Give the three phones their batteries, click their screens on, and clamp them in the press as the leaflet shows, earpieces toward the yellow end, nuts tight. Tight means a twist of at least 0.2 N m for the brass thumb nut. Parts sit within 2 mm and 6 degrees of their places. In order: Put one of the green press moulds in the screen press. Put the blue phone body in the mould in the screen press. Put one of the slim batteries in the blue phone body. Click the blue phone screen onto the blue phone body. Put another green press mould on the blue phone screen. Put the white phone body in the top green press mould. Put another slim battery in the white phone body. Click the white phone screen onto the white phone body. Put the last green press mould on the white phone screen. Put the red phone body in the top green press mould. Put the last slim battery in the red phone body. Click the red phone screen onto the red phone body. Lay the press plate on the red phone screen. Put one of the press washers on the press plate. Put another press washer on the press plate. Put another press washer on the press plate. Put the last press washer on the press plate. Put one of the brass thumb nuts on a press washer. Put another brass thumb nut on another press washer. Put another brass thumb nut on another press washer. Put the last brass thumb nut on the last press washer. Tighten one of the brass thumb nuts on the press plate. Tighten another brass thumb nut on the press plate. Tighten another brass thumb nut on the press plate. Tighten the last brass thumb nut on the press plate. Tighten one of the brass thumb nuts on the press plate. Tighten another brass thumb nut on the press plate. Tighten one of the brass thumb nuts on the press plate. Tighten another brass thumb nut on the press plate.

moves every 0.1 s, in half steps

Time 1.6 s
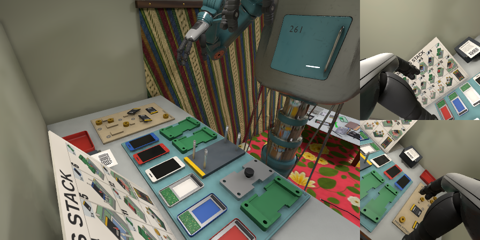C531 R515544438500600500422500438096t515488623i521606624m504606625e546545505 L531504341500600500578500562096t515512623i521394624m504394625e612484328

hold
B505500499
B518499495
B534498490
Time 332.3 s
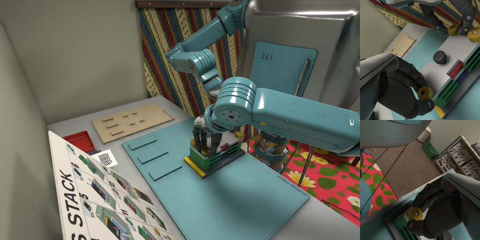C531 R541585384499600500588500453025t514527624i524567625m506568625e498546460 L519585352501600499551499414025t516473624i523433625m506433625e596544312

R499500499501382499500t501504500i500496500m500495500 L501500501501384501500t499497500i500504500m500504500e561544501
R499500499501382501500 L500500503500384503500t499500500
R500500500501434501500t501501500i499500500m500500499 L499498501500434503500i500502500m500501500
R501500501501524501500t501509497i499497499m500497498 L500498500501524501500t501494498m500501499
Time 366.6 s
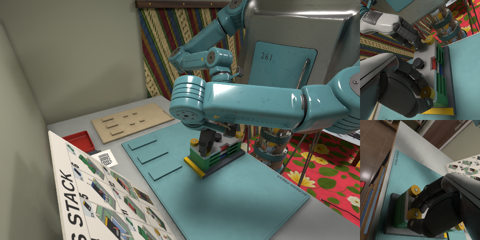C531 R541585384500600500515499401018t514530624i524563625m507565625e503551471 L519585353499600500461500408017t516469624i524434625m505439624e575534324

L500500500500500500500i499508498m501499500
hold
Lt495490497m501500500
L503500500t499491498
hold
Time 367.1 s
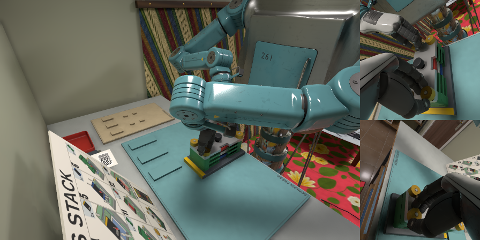C531 R541585384500600500515500401018t514530624i524563625m507565625e503551470 L519584353499600500461500408017t511468623i524434625m506438624e575534324

L500500500500500500500t502490498i499509498m500502500
hold
Lt503489497i499510497m500503499
hold
Rt503505499i499497499m500497499 Lt502493498i499506498m500501499
Rt501501500i500499500m500499500 Lt500499500i500501500m500500501
Rt500499500i500501500m500501500 Lt500501500i500499500m500499500
Rt500499500i500502500m500502500 Lt500501500i500498500m500498500
Rt500498500i500502500m500502500 Lt500502500i500498500m500497500
Rt500498500i500503500m500503500 Lt500502500i500497500m500497500
Rt501497500i500503500m500502500 Lt500504500i500497500m500497500
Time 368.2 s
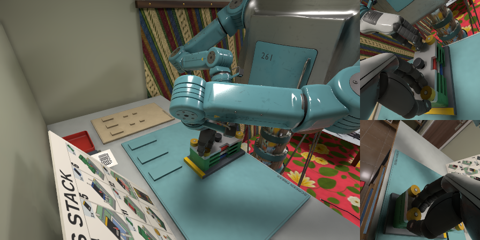C531 R541584384500600500515500401024t514527624i524566626m507568625e503551470 L519585353499600500461500408022t511471624i524432625m506436625e575534324

Ri500503500m500501500 Lt501503500i500499500m500496500
Lt502503500i500501500
Lt503502500
R500500500500484500500 L501500499499486499500
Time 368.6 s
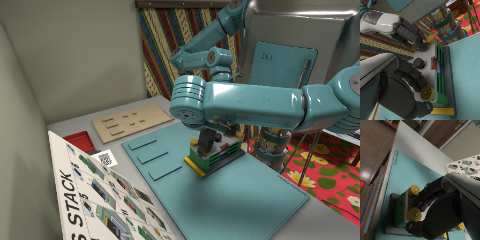C531 R541585384500600500515500401028t515525624i524569626m507569625e503551470 L519585353499600500461500408028t513474624i524431625m506432625e575534324

R500504500503440500500i499500500 L507502498500444497500
R500506500503404500500 L510504498500408497500
R499502499500390500500 L508502497500390500500
R497500500499388499500 L504500501500388500500t501500501
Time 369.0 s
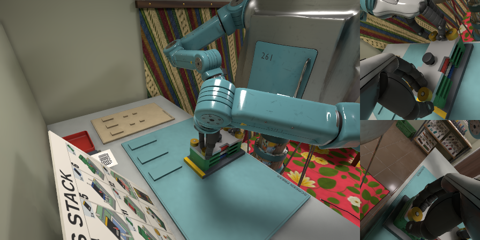C531 R541585384499600501567501426027t515525624i524569626m506567625e496542466 L520585352501600499517499401029t514475624i524431625m506432625e589541315

R500500500500388497500 L501498501501388501500
R500498500501404499500t501504500i500495500m500497501 L499498501501404501500t501497501i500505500m500503501
R500498500501442499500t501505500m500496500 L499498501501444501500t500494500m500504501
Ri500494500m500495500 Lt500494500i500506500m500505500e511500494
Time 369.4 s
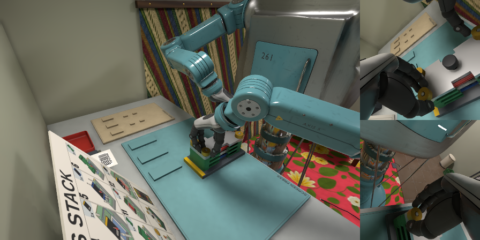C531 R541585384500600500598500482022t515528624i524565626m507566626e495539453 L520585352501600500573499432023t515473625i524435626m507434626e601546311

Rt500504500i500494500 L501500501t500494500i499506500m500500499
R500500500500508500500t501507498i500495498m500495498 L501500499500506500500t501495499i499502500m500503499
R500502500500518500500t502519494i499491497m499490496 L500500500500516500500t502484495i498507498m499509497
R499502501500526500500t503526490i498488495m499487494 L500500500500528500500t502479492i498510496m499512496
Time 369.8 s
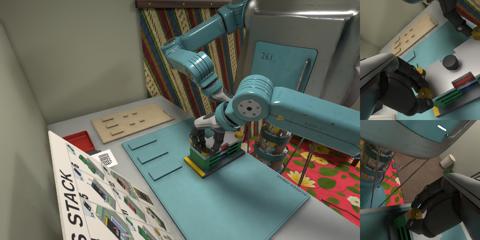C531 R541585384500600500597500477018t515530624i524562625m507564625e495539454 L520585353501600500570499429019t515469625i524436626m506435626e601546310

R500500500500536500500t502520493i498491497m499490496 L500500500500538500500t501483494i499509496m499510496
R500500500500544500500t504521492i498489496m500488495 L500500500500544500500t501483494i499510496m500510496
R500500500500548500500t505524491i498488496m499486494 L501500501501548499500t499482494i499511497
R501500499500550500500t507527489i497487495m499484493 L501500501501550499500t498478492i498513496m500511496
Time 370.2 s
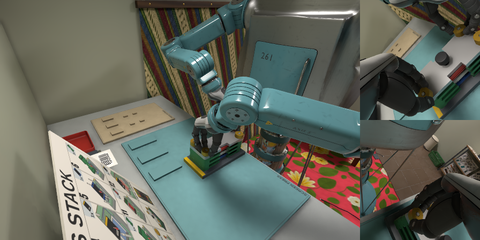C531 R541585385501600500587500450016t511531623i525561625m507565625e495540461 L520585352501600500546499411017t519468624i524437625m505437625e596543312

R500498497499548501500t510528489i497487496m499483493 L501500501500548500500t497475490i498515495m500512495
R500498497499540501500 L501500501500538500500t497473489m500513495
Rt513528489i497490496 L499498499500520500500t496474490i498512496
R496500496500508500500t510526490i498492497m498484493
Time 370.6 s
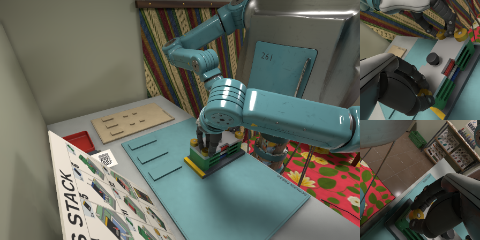C531 R542585385500600500571500429015t511531624i524558624m508565625e496541466 L520585353501600500521500402014t520468624i525440625m505437625e590541314

Rt510524491i498493497 Lt494475490i497511496
Ri498494498m498485494 Lt493477491i497510497m501512495
Rt510523492 Lt492479492i498510497
R494498495499500501500t508520493i499495498m499487495 Lt494483494i499508497m501509496
R493498493499486501500t503508498i500498499m500494498 L497500500500486500500t497492498i500504499m500504499
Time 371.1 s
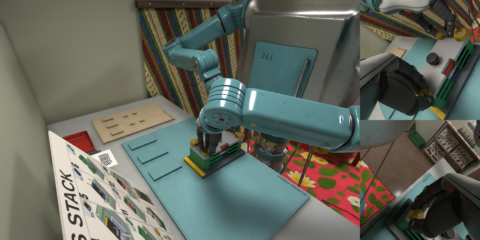C531 R542585385500600500571500429016t513531624i524559625m507565626e496541466 L520585353500600500521500402015t520468624i524439625m506437625e590541314

R491500492499468501500t499500500i500500499m501500500 L496502499500466500500t500500499i499500500m499500500
R491500492499450501500t499499500i500501500m500501500 L494502497500448500500t500501500i500499500m499499500
R490500493499438501500t499498500i499501500m499502500 L496502499500436500500i500498500m500498500
R493500493499438501500t499498500i499501500m499502500 L497502497501438501500t500501500i500498500m500498500
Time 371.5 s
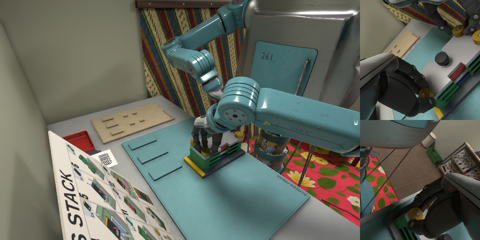C531 R541585384500600500590500456021t513529624i525563625m507567626e495540459 L520585353501600500553499415020t520471625i525437626m505436626e597544311

R496500496500444500500t502503500m499497499 L500502500501446501500t495499500i499501500m502502500
R497498497501462501500t503515496i498492498m500491497 L500500500500464500500t495496499m501502499
R499500499501482501500t504526491i497486496m499486495 L500500500500482500500t498484495i498508498m501507497
Rt504529488i497483494m499486494 Lt502473490i498513495m500511494
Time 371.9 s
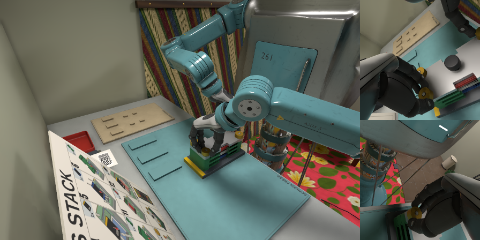C531 R540585384500600500598500482017t514532624i524564626m506564625e495539452 L520585353500600500574500433020t516471625i524437626m506436625e602546310

R497500500500502500500i497483494 L499500499500502500500t504471489i498514495m499512495
R499500499500512500500t503526490 L497500500500512500500t505469487i498515494m499513494
R499500499500522500500 L497500500500522500500
R499500499499532501500t504527488 L497500500500534500500
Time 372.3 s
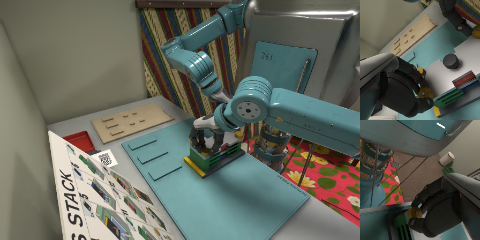C531 R540585384500600500597500475016t513532624i525564625m505564625e495539454 L520585352500600500569500428017t517469624i525438625m506438624e601546310

R499500499497542500500t505527489 L499500501500544500500t504470488m500512495
R499500499499550499500t506526490i497485495 L499500501500550500500
R497498497500552500500 L500500503500552500500t500473489i497515495m500510496
R498498496499552501500 L501500501500550500500t498475490i497515495m500508496
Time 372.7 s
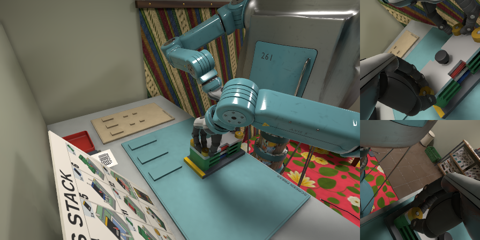C531 R541585384500600500583500445015t509533623i525562625m506565625e495540462 L519585352500600500541500409015t524468624i524436625m506440624e594543312

R498500496497548500500t510523491i496487496m500487495 L503500503501548499500t496475490m500507497
R498498496497532500500t512522492i496488496m500488495 L503500503501534499500t494476491
Rt514521493 Lt492477492m501505498
R499498499500504500500t514520493m500491496 Lt490477492m501504498
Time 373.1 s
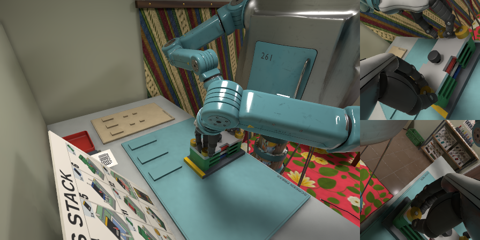C531 R541585384500600499569500428014t508533623i525563626m506563624e496542466 L519585352500600501520501402014t527467624i524435626m505441624e589541315

Rt513520493m500492497 Lt490478492
Rt513519493 L500500500500500500500t489479492i498515495m501504498
Rt513519493 Lt488479492
Rt514520493
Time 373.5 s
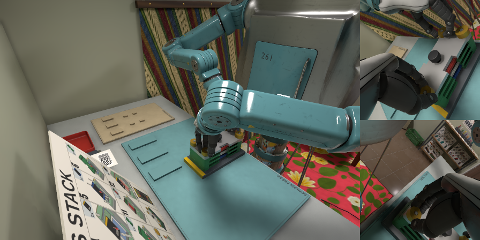C531 R541585384500600499569500427015t509533623i525563626m506563625e496542466 L519585352499600501521501402014t526467624i524435626m505441624e589541315

hold
Rt512519493m499493497 Lt490480492m500503498
R501500501500490500500t507509498i498494498m500496499 Lt495491497i499507498m500502499
R503500503501470501500t499500500i500501500m501500500 Lt500501500i500499500m501500500
R503500506501452501500t500499500m500501500 Lm500499500
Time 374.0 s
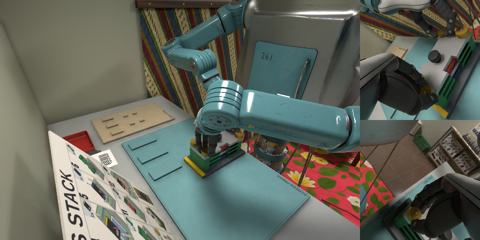C531 R541585384499600500579500438017t508532623i525565626m507564625e495541464 L519585352499600500520501402016t528469624i523434626m506441624e589541315

R502500504503438500500t500499500i500501500m500502500 Lt499502500i500498500m500498500
R502500504501436499500t501498500i500501500m500502500 Lt499502500i500498500m500497500
R500500503500440500500t504499500i499499499 Lt499503500i500497500m500496500
R499500501500458500500t507512498i498492498m500494498 Lt494506501i500496500m500492501
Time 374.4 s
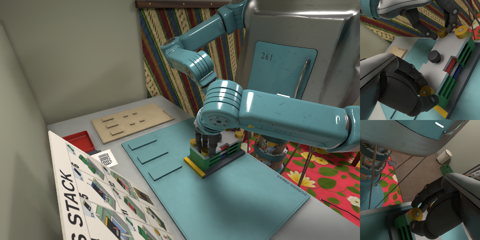C531 R541585384500600500597500477021t511530624i525565625m506567625e495539455 L519585352500600500520500402023t527471624i524431626m505437624e589541315

R500500500500480500500t507524493i497487496m499488496 Lt491505501i500499500m501492501
Rt506526491i497486496m499487495 Lt491503501m501495501
Rt503521493i498489497m500490496 Lt494501500m501496501
R500500500501510501500 Lm501496501
